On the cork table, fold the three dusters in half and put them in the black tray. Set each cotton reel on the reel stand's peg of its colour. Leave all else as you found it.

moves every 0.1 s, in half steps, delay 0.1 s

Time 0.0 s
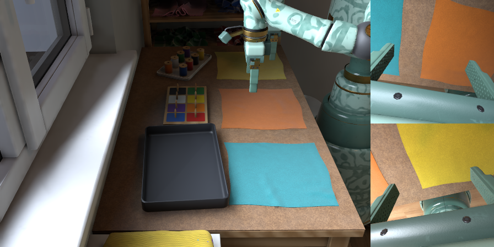C534 R575662607501600500507500600110e575566667 L541643517499600500508500600110e606603488

hold
R500500503500502500500 L502500506500502500500
R499500508500506500494 L502502513500506500494
R498498514500512500500 L505504524500512500500
R494498519500516500494 L506506532500516500494
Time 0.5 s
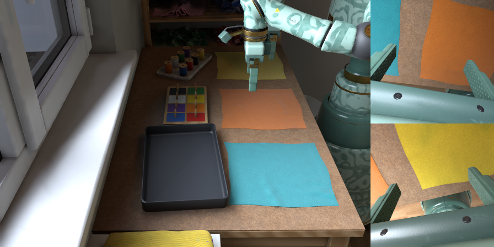C534 R574662608501600500510500600104e575566668 L541644519499600500511500599104e606604488

R492498523500522500500 L508506541500520500500
R491500529500526500493 L508508549500526500493
R490498534500530500500 L510512557500530500500
R490498537500532500492 L510512565500532500492e488524534
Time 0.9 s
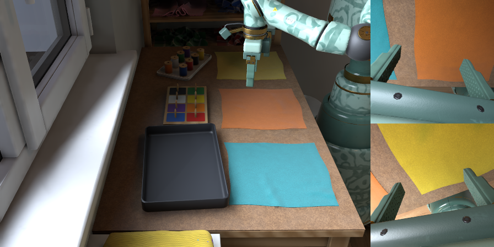C534 R573662612501600500526500597091e576566672 L543646527499600500527500596091e605606491

R488500548500534500500 L511510576500534500500e485526538
R488502558498536501493 L513508582499534498493e485524538
R504500512497500500500 L499490491498488501500 B500500500
hold
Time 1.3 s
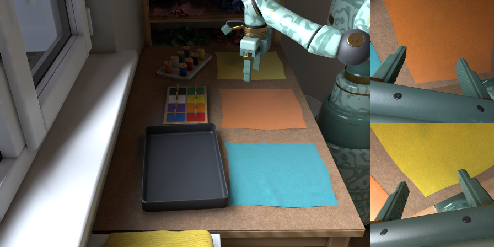C534 R571662613500600500534500594076e576566675 L545649539500600501547499588076e602610498

B500500500
R502500513
L499492513497500500500
R501502512498500501500
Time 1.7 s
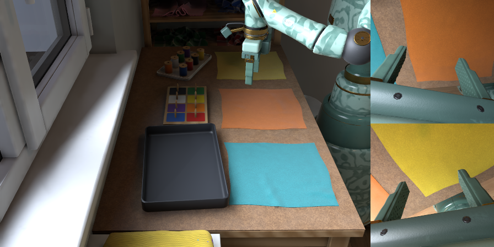C534 R571661613500600500534500594076e576566675 L544647532499600501536499593076e604608494

R501502514e498490494
Re497484490
hold
R500500503 L500498503 B500500500
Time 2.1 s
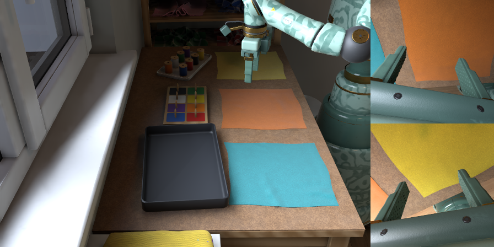C534 R572662614500600500535500594076e576565674 L544647533499600500537500593076e603608495

L501498504
hold
hold
hold
R503500488
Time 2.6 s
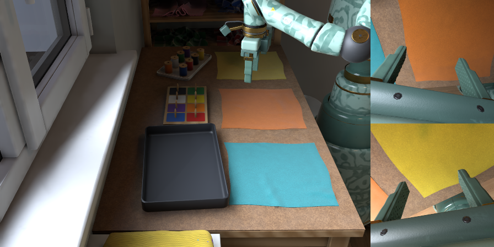C534 R572662614500600500535500594076e576565674 L544647533499600500537500593076e603608495

R508500470
R509498459
R511498457
R510500466
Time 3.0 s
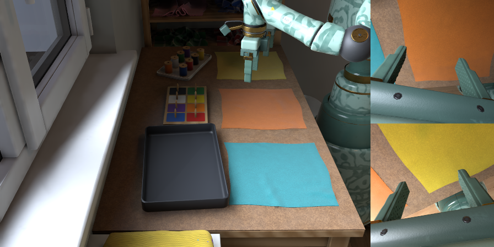C534 R573662608500600500535501594076e575566670 L544647534499600500537500593076e603608495

R505500476
R502498489
R502498496
hold
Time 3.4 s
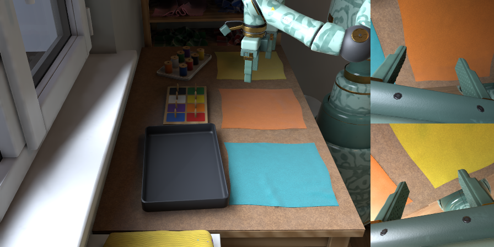C534 R574662604500600500535500594076e575567665 L544647534499600500537500593076e603608495

hold
L501498502504502502500
L501498504505504504497
L500496507509508506500
L500494510510510507497
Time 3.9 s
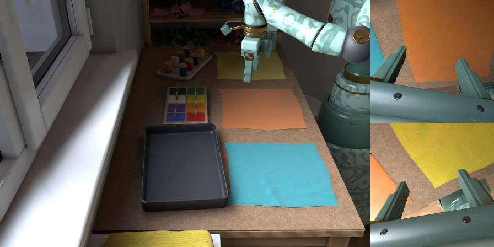C534 R574662604500600499535501594076e575567665 L544647534498600502538499593075e604609494

L500494510514512509500
L501494512518514511500
L501494514521518512500
L502492516522520514495e531524505
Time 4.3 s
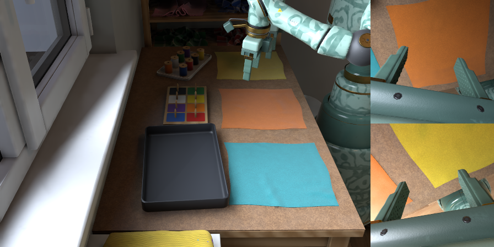C534 R574662604500600499535501594076e575567665 L544645536492599513546492588072e608611494

L501490519523520515500
L501492519523520515497
L502490516525520517500
L502490516525520517497
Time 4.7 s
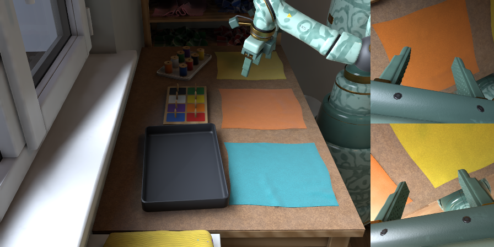C534 R574662604500600499535501594076e575567665 L544644540485594531560484578064e614616495

L503488518523520515500
L503488518525520514497e522522516
L503490518525520514500
L503490518523520515500
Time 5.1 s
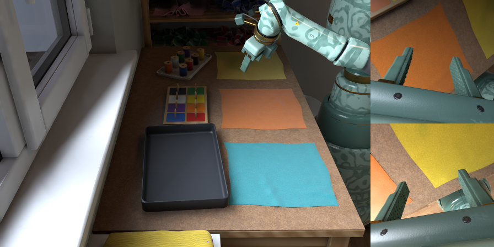C534 R574662604500600499535501594076e575567665 L544641543481585549573478565058e620620497

L505488516525520517500
L505488516526520516495
L505488516525520514500
L505486516523520515500
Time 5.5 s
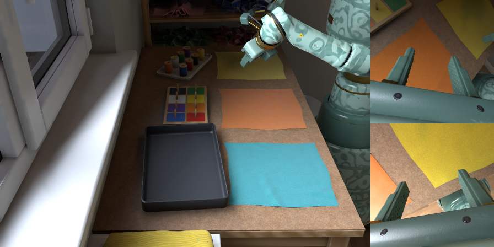C534 R574662604500600499535501594076e575567665 L545639547481572567584477549053e623624500

L506486515523520515500
L506488515525520514500
L506488515525520514500e498512521
L506486515523520515497
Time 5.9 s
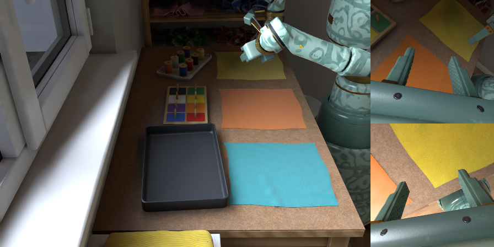C534 R574662604500600499535501594076e575567665 L546637550485557581593479532053e624626503

L506486515523520515500
L508486514525520514500
L508486514525520514500
L507486512523518515500
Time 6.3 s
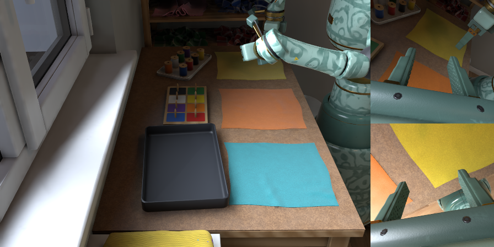C534 R574662604500600499535501594076e575567665 L547634553493541591598486514050e622627506

L508488511522518514500
L507490510518516511500
L506492508514512509500
L505492506513510508500
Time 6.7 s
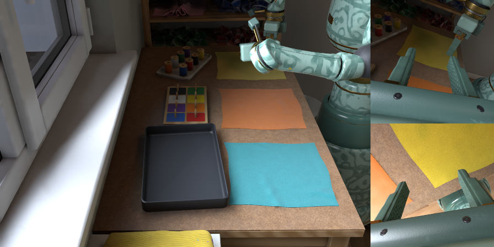C534 R574662604500600499535501594076e575567665 L549632555502525597600495500050e619627508

L504494505511508505500
L502496503508506504500
L504498502
L503498500501502502500
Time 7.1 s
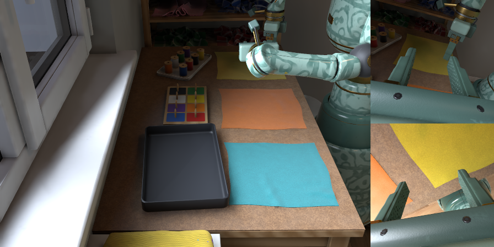C534 R574662604500600499535501594076e575567665 L549631556507518598600500493050e618627509

hold
hold
hold
B499505495
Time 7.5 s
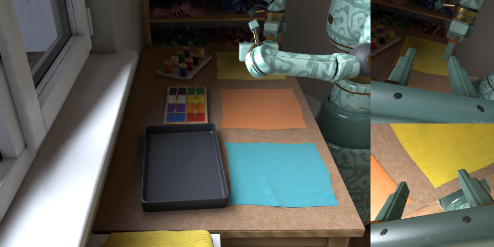C534 R574662604500600499535501594076e575567665 L549630556508517598600500492050e617627509

B498512486
B497521476
B496528467
B496535460
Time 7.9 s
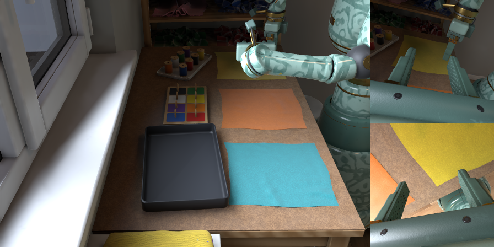C534 R575662602500600499539501592076e578567664 L548630556512517598599500488050e614627506

B495541453
B495545449
B495547446
B495547446
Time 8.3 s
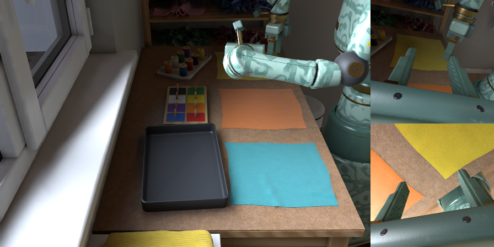C534 R576662596500600499552501586076e587567657 L543630554526517595596500474050e603627496

B494546448
B495543451
B495538456
B496532463
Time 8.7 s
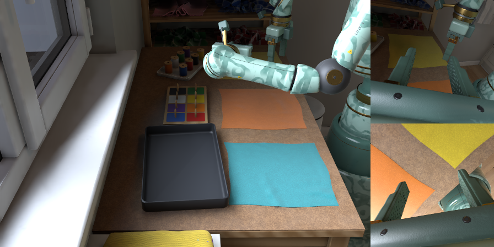C534 R577662590500600500564501577076e597567648 L538630553540517590591500460050e588627487

B497525472
B498516482
B499508491
L502498503
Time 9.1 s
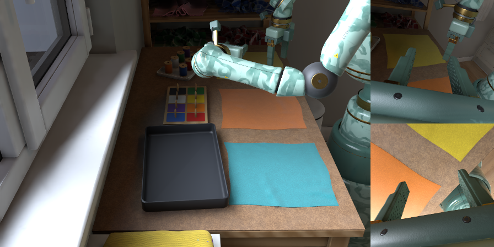C534 R576662586500600500569500572076e602567643 L535630553546517587588500453050e578627483

hold
hold
hold
R499500506500502500500 L502502503497500502500
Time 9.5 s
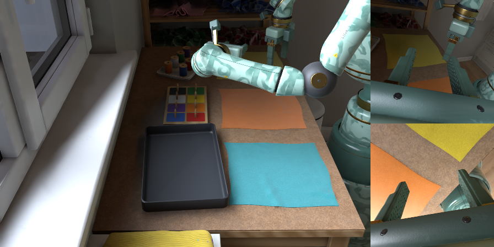C534 R576662587500600500569501572076e602567642 L535630553546517587588500453050e578627482

R498500514500504500497 L505506511492498503500
R496500522500508500500 L509510519488496504500
R494500526500510500500 L511514522485496503500
R492500533500514500500 L512518526482496506500
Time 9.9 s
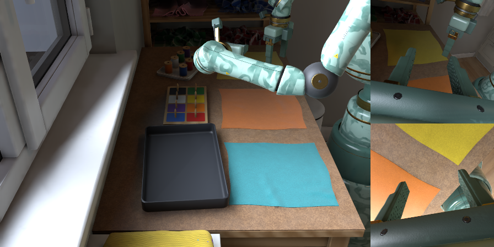C534 R576662590500600500572501569076e603567644 L536632556544524586589499454050e579627483

R492500540500516500500 L514522532478494506500
R490500547500516500500 L515524538473494507500
R488500551500518500491 L517526540470494510500
R488500551500520500500 L518528539470494510500e508510524
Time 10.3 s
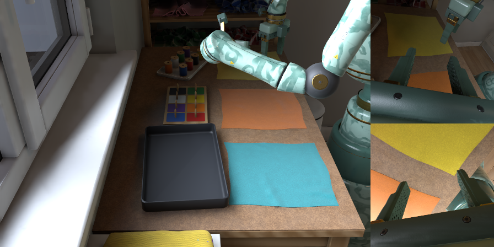C534 R573662599500600499580501560064e606566649 L539637563540540582591496458050e581629486

R488502551500520500497 L518528539470492510500e510510527
R489502553500518500500 L518526539470492510500
R489500553500518500497 L517526540470492510500
R488500551501520502500 L518526539470492510500
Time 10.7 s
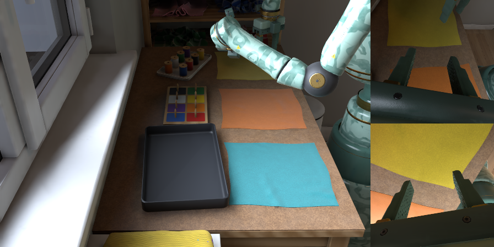C534 R571663610500600499588500548058e610567655 L542643571532560573593493465050e582630491

R488500551501520502497 L518526539471494508500
R488502551500520500500 L517524537471494508500
R488502551500520500497 L516526535470492510500e494500539
R488500551502520499500 L517524537470492510500e496500545
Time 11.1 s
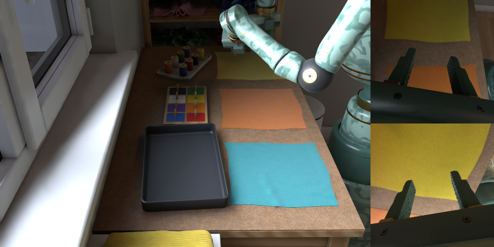C534 R568663621500600499594501535052e614567660 L545649580524576560596492472050e581630497

R489500553502518499500 L517524537470494510500
R489500553500518500500 L516524535470494510500
R489502553500520500500 L518524534470492510500
R488502551500520500500 L518524534470492510500
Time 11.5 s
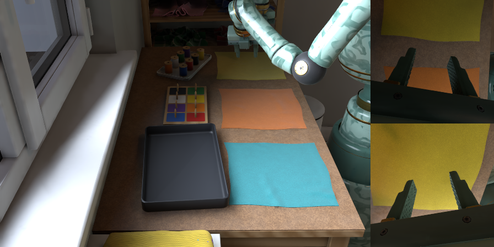C534 R565663632500600500598500521052e617567663 L549654588516589543597493479050e579630506

R488502551500520500497 L519522536470492510500
R489500553501520502497 L516522535471494508500
R488500551501518502500 L516522535471494508500
R489500545500518500500 L515520531473494510500
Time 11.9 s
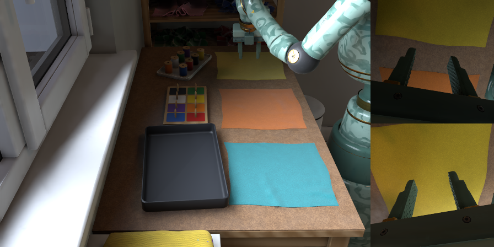C534 R563664643500600500600500507049e619569665 L552659595508597523599495485050e577627518

R491500541500516500500 L516516528474494509500
R493500537500514500500 L512512523480494507500
R494500532500512500500 L510510520485496506500
R494500522500508500500 L508508514488496504500
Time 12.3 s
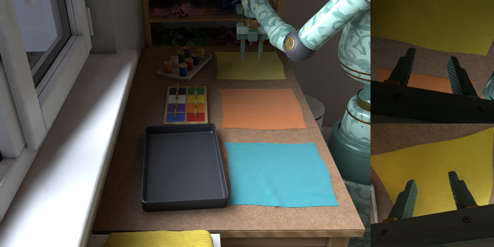C534 R560664652500600500600500496049e620570666 L555663601502600506600499490050e578623530

R496498515501506502500 L505506511490498503500
hold
hold
L502498499
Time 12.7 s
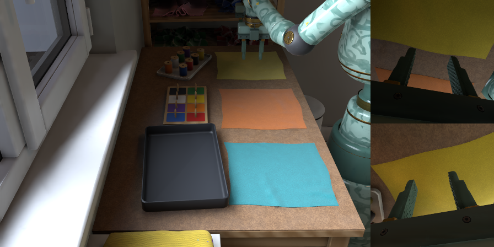C534 R560664654500600500600500492049e621571666 L556664603500600500600500491050e579621535

hold
R500500500
hold
R500502500 L500502500
R499506498 L500506500
R500512497 L500514500500498500500
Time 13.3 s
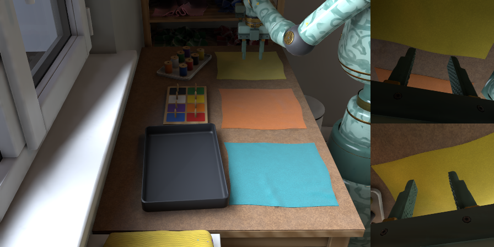C534 R560664654500600500600500492049e621571666 L556664603500600500600500491050e579621535

R502520499 L498520501
R501526502 L500526503
R500530500500498500500 L500530503
R500534500 L501534504501500502500
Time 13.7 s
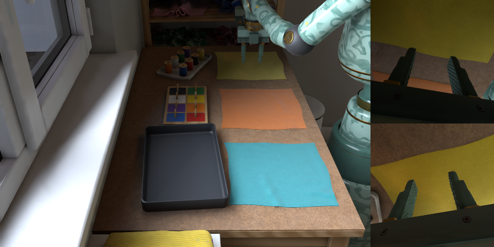C534 R560668654500600500600500492049e620574665 L556668604500600500600500492050e579621535

R500536500 L501534504
R498536501 L500534503
R498534501 L500534503500498500500
R499532498500498500500 L500532503
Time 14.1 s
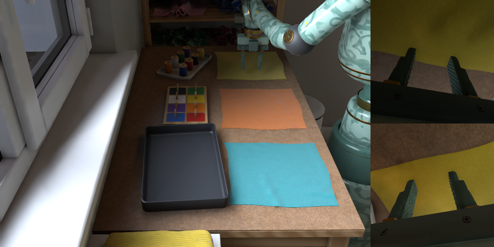C534 R559676655500600500600500493049e619579662 L556676605500600500600500492050e579621536

R499528498 L501528502
R502524499 L501522502
R500516500 L501516502
R500508500 L500510500
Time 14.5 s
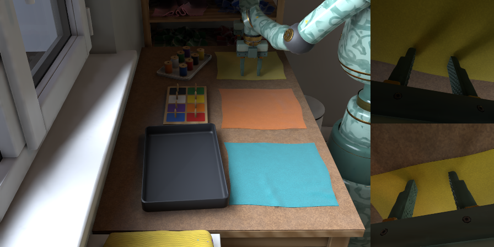C534 R559682654500600500600500494049e618584659 L556682605500600500600500493050e579620537

hold
hold
hold
R500502503
R500506503
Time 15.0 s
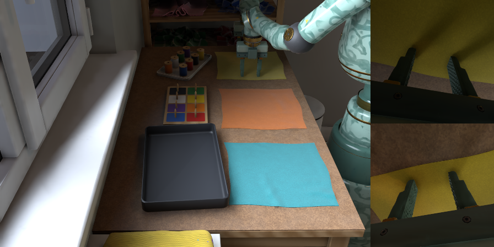C534 R559683654500600500600500494049e618585658 L556682605500600500600500493050e579620537

R500508500 L500506500
R500508500
R500508500 L500504500
R500510500
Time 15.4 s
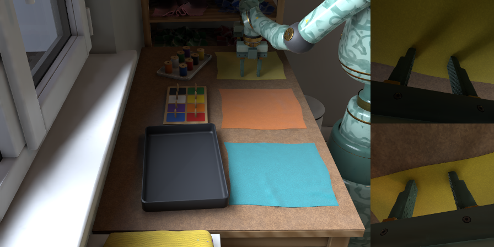C534 R559684655500600500600500493049e617586658 L556682605500600500600500493050e579620537

hold
hold
R500510500500500500494 L500504500500500500493
hold
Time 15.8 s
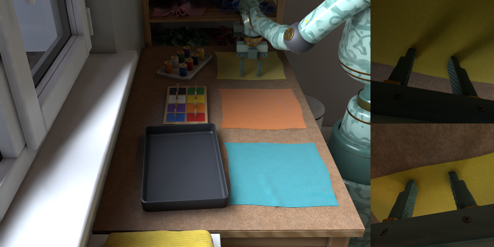C534 R559684655500600500600500493049e617586658 L556682605500600500600500493050e579620537

hold
hold
R500510500501500502493 L500504500500498500494
hold
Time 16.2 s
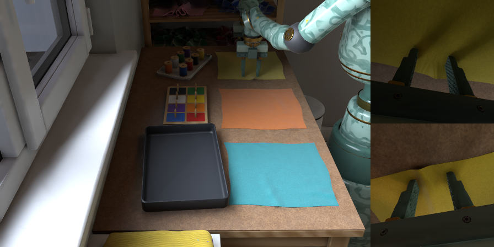C534 R559684655501600500600499493044e617586657 L556682606500600500600500493043e579620537

hold
hold
R500510500498498501493 L500504500500500500493
hold
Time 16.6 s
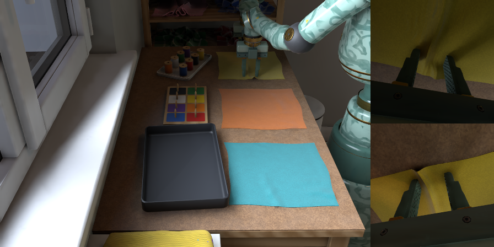C534 R559684655500600500600500493031e617586657 L556682606500600500600500494031e579620537

hold
hold
R500510500500500500494 L500504500500500500494
hold
hold
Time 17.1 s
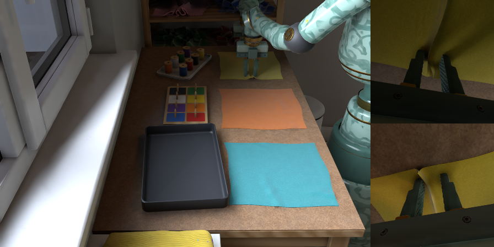C534 R559684655501600500600499494026e617586657 L556682606500600500600500494025e579620537

hold
R500510500500500500493 L500504500499500498494
hold
L500504500500500500500
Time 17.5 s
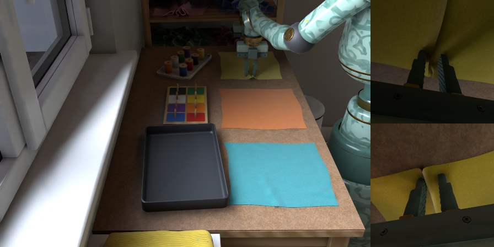C534 R559684655501600500600499493019e617586657 L556682606500600500600500493019e579620537

hold
R500510500498500501493 L502504499500500500493
hold
L502504499
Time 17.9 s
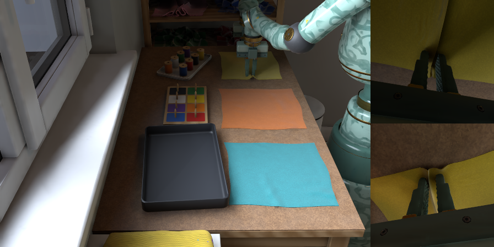C534 R559684655500600500600500493013e617586657 L556682606500600500600501493013e579620537

hold
R503510500500500500495 L502504499499500498496
hold
R503510500
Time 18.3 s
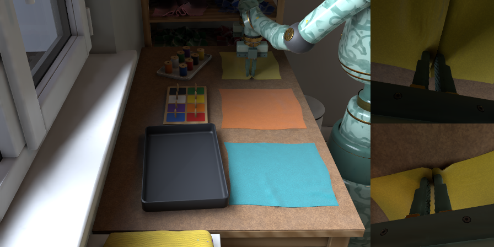C534 R559684655500600500600500493008e617586657 L556682606500600500600500493010e579620537

hold
L502504499500500500495
L502504499500500500495
hold
hold
